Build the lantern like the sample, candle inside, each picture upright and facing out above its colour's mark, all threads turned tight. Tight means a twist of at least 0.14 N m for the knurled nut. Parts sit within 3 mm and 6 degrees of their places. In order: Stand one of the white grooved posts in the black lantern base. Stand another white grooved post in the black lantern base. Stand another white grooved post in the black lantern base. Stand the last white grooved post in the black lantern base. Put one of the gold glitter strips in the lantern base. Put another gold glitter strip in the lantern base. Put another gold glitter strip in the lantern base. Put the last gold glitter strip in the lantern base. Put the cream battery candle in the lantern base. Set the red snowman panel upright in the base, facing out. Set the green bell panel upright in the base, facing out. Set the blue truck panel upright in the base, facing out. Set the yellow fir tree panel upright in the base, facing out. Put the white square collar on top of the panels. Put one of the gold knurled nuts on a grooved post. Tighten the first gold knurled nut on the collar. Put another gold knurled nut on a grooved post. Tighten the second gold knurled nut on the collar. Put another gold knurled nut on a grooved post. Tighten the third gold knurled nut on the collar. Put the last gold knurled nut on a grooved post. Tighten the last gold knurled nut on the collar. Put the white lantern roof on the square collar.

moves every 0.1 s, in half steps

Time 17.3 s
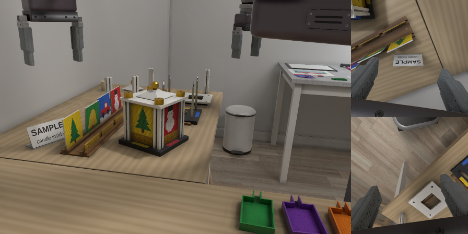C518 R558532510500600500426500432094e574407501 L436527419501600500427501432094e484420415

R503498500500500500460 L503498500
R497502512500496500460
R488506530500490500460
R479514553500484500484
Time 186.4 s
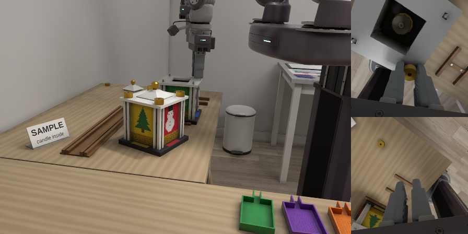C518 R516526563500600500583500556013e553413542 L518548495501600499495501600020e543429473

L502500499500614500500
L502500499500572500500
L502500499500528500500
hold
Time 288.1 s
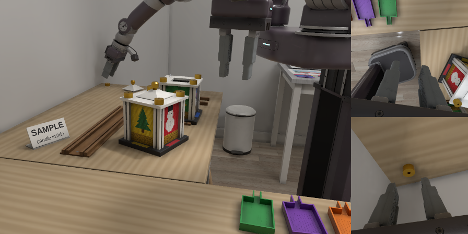C518 R427568587458590513470500405038e506478557 L527526391500600500410500544032e558411414

R503502500
R502520499
R500538497
R500542497
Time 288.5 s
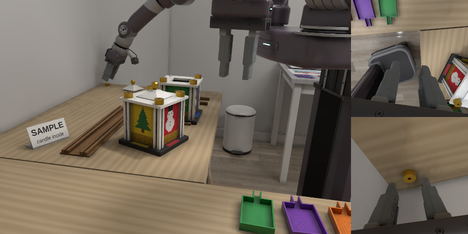C518 R427572587459590513470500405038e505482557 L527526391500600501410500544032e558411414

R502532499
R503514500
hold
R503498500
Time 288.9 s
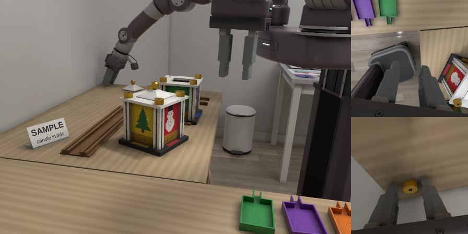C518 R427577587458590513470500405038e505487557 L527526391500600500410500544032e558411414

hold
R502498499500500500462
hold
R500498497
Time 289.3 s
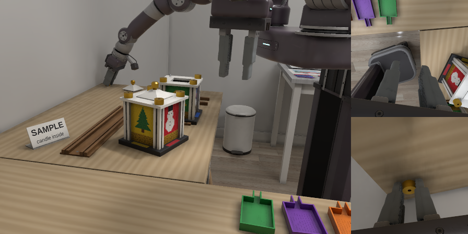C518 R427577587458590513470500405021e505487557 L527526391500600500410500544032e558411414

hold
hold
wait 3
R503496497
hold
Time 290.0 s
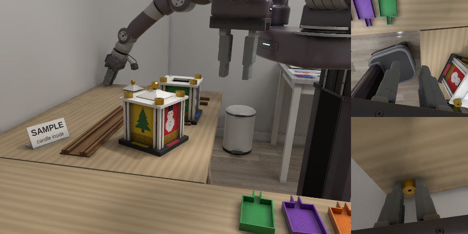C518 R427577586458590513470500405021e505487557 L527526391500600500410500544032e558411414

hold
R502498499
hold
R502494499
R505474496500496500500
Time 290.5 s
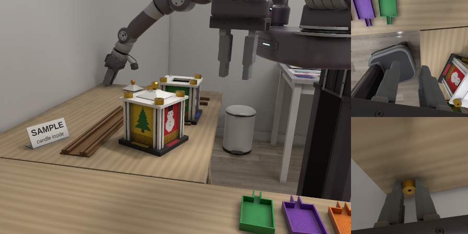C518 R427576586459590513470500405021e505487557 L527526391500600500410500544032e558411414

R510452487500490500500
R527438463500466500500
R544434437500442500500
R557436424499430498500
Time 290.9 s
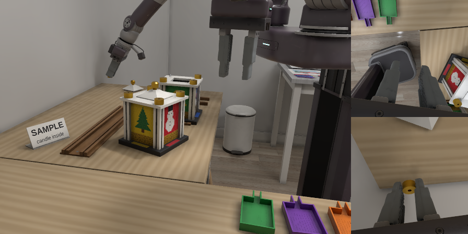C518 R433564577456590502498501400021e507470557 L527526391500600500410500544032e558411414

R560440418499426498500
R562442417497422500500
R563442416497422500500
R565442417499422498500
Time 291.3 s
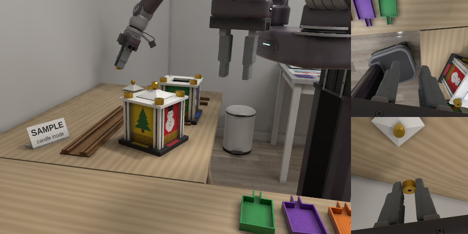C518 R445552560462590479550501413021e515455554 L527526391500600500410500544032e558411414

R566442419499424498500
R567446418499422498500
R569452416499422498500
R573460416499420498500
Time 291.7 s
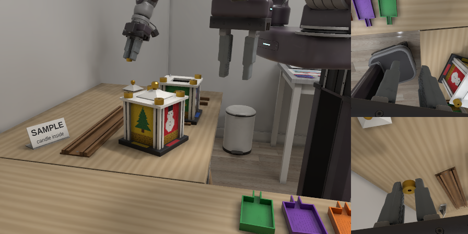C518 R459542543479590462588501453021e520445549 L527526391500600500410500544032e558411414

R576466413499420498500
R576478413499422498500
R578486415499422498500e499478460 Le499500498
R578492415499422498500e491474456 Le500500500
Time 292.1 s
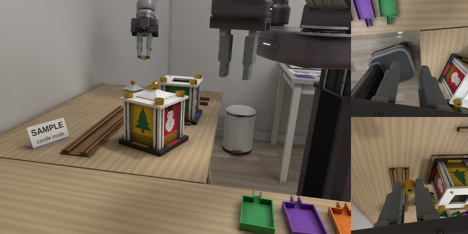C518 R474538525503590457600500507021e522439541 L527526391500600500410500544032e558411414

R579496416499422498500e491478451
R579500416499422498500e495486445 Le500498500
R577500417499422498500e495488440 Le501500502
R575504421499422498500e496492437 Le503502503
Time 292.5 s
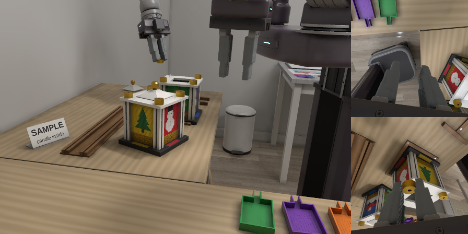C518 R490538508526590465581500559021e521435530 L527527391500600500410500544032e558411414

R569508429499424498500
R551514452499440498500
R532518472499458498500
R515512490500480500500
